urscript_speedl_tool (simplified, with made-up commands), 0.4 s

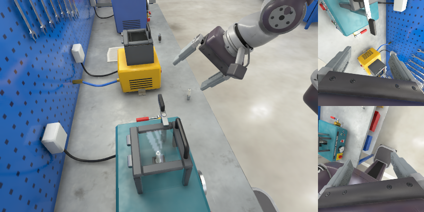R 560 169 523, -41 91 5, 72 29 63, 94. L 84 288 404, -58 77 26, -74 -64 23, 94. Camera 1547, -1 72 70, 100 1 0

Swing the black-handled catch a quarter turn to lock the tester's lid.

right: speedl(in_tool([0.003, -0.005, 0.002, 0.00, 0.00, 0.00]), a=5)
right: rq_move(0)
left: speedl(in_tool([0.000, 0.004, -0.002, 0.01, 0.01, 0.01]), a=5)
left: rq_move(0)
